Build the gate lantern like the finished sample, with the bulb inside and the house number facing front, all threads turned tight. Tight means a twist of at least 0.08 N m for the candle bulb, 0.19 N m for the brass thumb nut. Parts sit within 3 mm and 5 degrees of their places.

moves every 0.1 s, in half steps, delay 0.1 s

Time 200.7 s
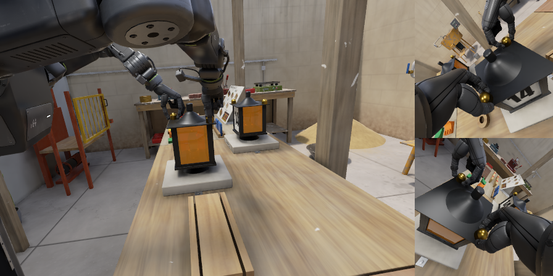C517 R499532407500600499509501600018t512525604i520555605m505555605r492534553l483533547e485476312 L466532431499600500401499484021t512479605i520447606m505444605r492466555l482468550e391460476

R497498500501614499500r500500498l500500498 L499500501499616496500t501485496i499509497r500500497e474558531
R497498500501616499500r500500498 L501498501499616496500t499486496i499510497m500510497l500500498e499588528
R499498501501622499500m500493497r500500498l500500498 L501498501497622497500r500500498
R499498501500618497500e480472592 L501498501496618499500t498485495i498509497m499508497r500500498l500500498
R499498501499604499500r500500498e469460597 L500498500496604499500t497486496i498508498
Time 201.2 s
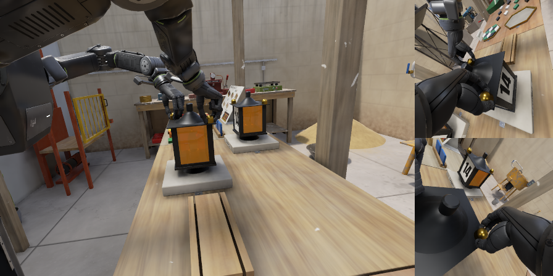C517 R498532407499600500584501554017t512525604i520555605m505555605r492534550l482533545e482465321 L466532432499600502427498568016t515476604i521448605m506446605r492466552l482467547e386474483

R499496501499556499500t502507498i500497499m500497499r500500499e471460565 L500498500496558499500t499493499i499504499m500504499
R500496500499494499500t501500500i500501500m500501500r500500501l500500501 L501498499499496499500t500501500i501500500m501500500r500500501l500500501
R499498499500438500500t501499500e506496458 L501498499500436500500i500499500m501499500
R499498499500400500500t501499500i500503500m500502500 L500500500500398500500t499502500i500499500m500498500
R497498497500382500500t500499500i500503500m500503500 L499500499500382500500t499502500i500498500m500498500
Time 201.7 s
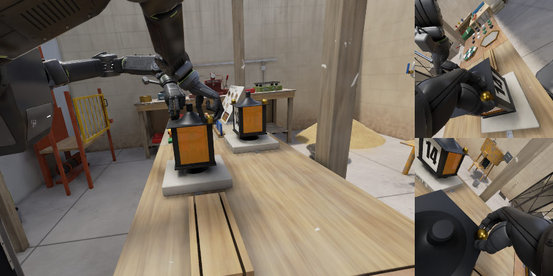C517 R498532407499600500596501529020t512523604i520556605m505555605r492534550l482533544e479459329 L466532432500600501449500586019t516478605i521447606m506445606r492466552l482467546e389479483

R497498497501378499500t500497500i500504500m500504500e518530424 L497500497499380499500t500503500i500497500m500497500
R500498497503380500500m500504500 L499500499499382499500t499505500i500492499m500494499r500500502l500500501e506468489
R501498499503382500500t500497500i500501500m500502500 L501500499499382499500t498503500i499491499m500494499
R501498501503382500500t500497500r500500502l500500502e527600468 L503498500499382499500i499491499m499494499l500500501
R501498501503378500500i500501500r500499502l500500503 L504498499500376497500i498494500r500500502l500500501e574472462
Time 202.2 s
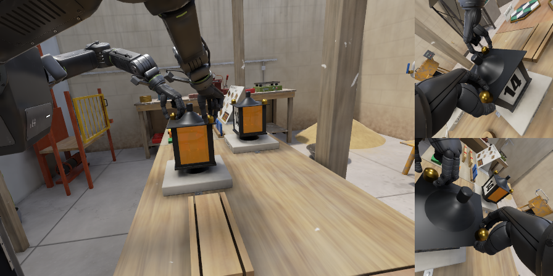C517 R498532407499600498536502593028t512520604i520560605m505561605r492534550l482533545e483466314 L466532432499600500401499513030t514482605i521440605m506439605r492466553l482467547e386469481

R501500499504372501500r500500502l500499503 L503498497501372499500i499498500m499499500l500500501e592440434
R499498496506382503500r500500502 L500496497501382499500i500502501m500502501l500500501e589418414
R496498499504400501500r500500502l500500501 L499496499503400500500i500503501l501501502e577416407
R494498500503436500500m500501500l501500501 L496496501503434500500i500503501
R496498501500468500500r500500502 Li500502500m500501500
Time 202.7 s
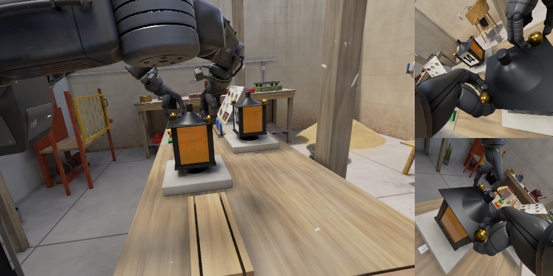C517 R499532407500600500449500586030t512518604i520561605m505561605r492533553l482532548e486485319 L467532432500600499428499430033t513482605i520437605m505438605r492466555l482467549e403456468

R497498500500490500500l500500501
Rt501500500
hold
Rt501502500i500499500m500498500l500501501 Lt499498500i500503500m500502500e503496494
Rt500503500m500499500 Lt500497500i500502500
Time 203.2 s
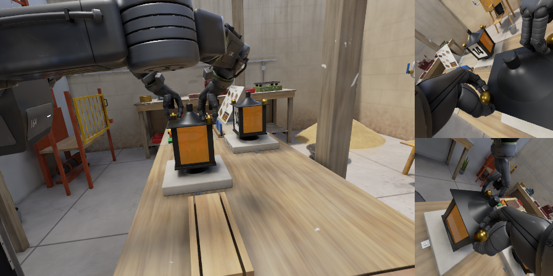C517 R499532407499600500437499578031t512518604i520561605m505562605r492533555l482532549e486487323 L466531432500600500439500421031t513482605i520439605m505438605r492466555l483468550e406453464

R497498500t501512498i499495500m500495499r500501499l500501499 L499498496t501488497i499506498m500506498r500500499l500499499e504488487
Rt500502500i500497500m500497500r500501501l501500500 Lt500499500i500501500m500501500r499500500l500499500e503490489
Rt500508498i500496499m500496499r500501500 Lt500490498i500506499m500505499r500500499l500500499
Rt501517495i499493498m500493498r499500498l500500498 Lt501482494i499509498m500508497r500500498l500500498
Rt500498501i500500501m500500501r499500500l500500501 Lt502479493i499511497m500510497
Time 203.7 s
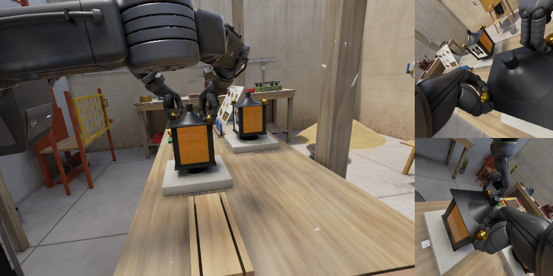C517 R499531407500600500438499578021t513523604i520557605m505557604r492534555l482533550e486487323 L466531431500600500439500421022t513477604i520443605m505442605r492466555l482467550e406451462

Ri500504501m500502501l500500501 Li499508498m500509497r500500498l501500498
Rt500507498i500499500m500497499r500500501l500500501 Lt503477491i499509497m500511496r500500498l501500498
Rt502520493i499492497m500491496r500500498l500500498 Lt503476490i499509497m499512495r500500498
Rt503530487i499485495m499486494 Lt503474489i498512496m499514495r500500498l500500498
R497498500500502500500t503528488i499488496m499487495 Lt503474489r500500498l500500498
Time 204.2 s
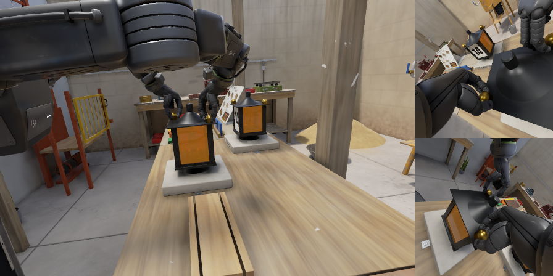C517 R499531407500600500438500578018t513525604i519555604m505556604r491534555l482533550e486487323 L466531431500600500439500421016t513474604i520447604m505444604r492466552l483467546e406451462

R496498501500514500500t503526489r500500498l501500498e500492492 L497498503500514500500t503477490i498510497m500513495r500500498
R496498501500530500500i498490497r500500498 L497500503500530500500t502482494i499506499m500510497r500500498l500499498
R496498501500542500500m500487495r500500498l501501498 L496500501500542500500t501480493i499507498m500510496
R497498500500546500500r500500498l500500498 L497500500499546499500t501477491i499509497m500511496r500499499
R499498501500548500500e498476472 L497500500499546499500t500475489i499511496m500512495l500499499
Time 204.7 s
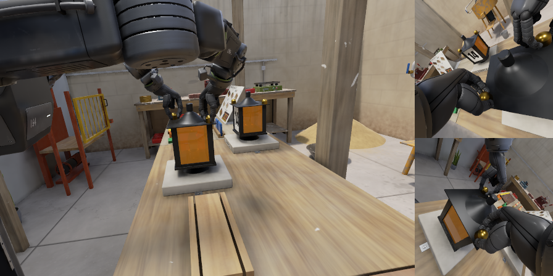C517 R498532407499600500450500586016t513526604i520553604m505555604r492534551l482533546e486485319 L466531431500600500428500431016t515474604i519447605m504445605r492467549l482466544e403452464

R499498501500548500500t503527488r500500498l500500498 L499500501500546500500t499478491i499510496m500511495r499499499e465530539
R499498501500546500500 L499500501500546500500t498481493i499508497m500509496
R499498501500546500500 L499500501500548500500t498482494i499507498r499499499
R499498501500546500500r500501499l500501499 L499498501499548499500t498479492i498508497m501510496
R499498501500548500500e492456494 L499498501500548500500t499476490i498509497m501511496r500499499e468534533
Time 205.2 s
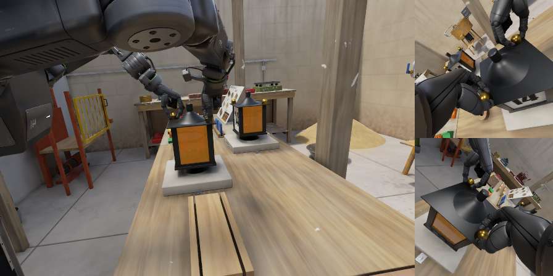C517 R498532407499600500484500599016t513526604i519553604m505555604r492534549l482534544e486479313 L466531431500600500408500461015t515474604i520448604m504445604r491465548l482465543e395457472

R499498501500548500500 L499500501500546500500t499473488i498510496m500512495r500499499
R499498501500546500500 L500500503499546499500
R500498500500546500500r500501499l500501499 L500500503500546497500
R500498500500546500500 L500498503499546499500
R500498500500548500500 L501498501500546500500e481522515
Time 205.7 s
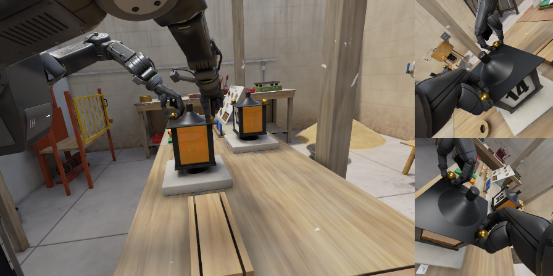C517 R498532407499600500520500598016t513526604i519554604m505555604r492535548l482535543e484469313 L466531431500600500400500497015t515474604i519448604m504446605r491464547l482465543e389462478

R500498500500548500500 L501498501500546500500
R500498500500548500500e487464524 L501500501500546500500t498474489
R500498500500548500500 L501500501499548499500
R500500500500548500500 L501500501499548499500
R500498500500548500500 L501498501500546500500
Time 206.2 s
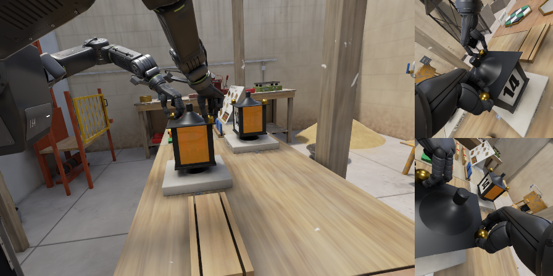C517 R498531407500600501551500586016t513526604i520554604m505555604r492535547l481535543e481461317 L466531431500600500404500529015t515474604i519448604m504446604r491464547l482465543e385466481

R500498500500548500500 L501498501500546500500t497474489
R500498500499548501500e491486534 L503500500500546500500
R500498500500546500500 L503498500499548499500
R500498497500546500500 L503498500499548499500
R500500497500546500500 L503498500500548500500t496474488
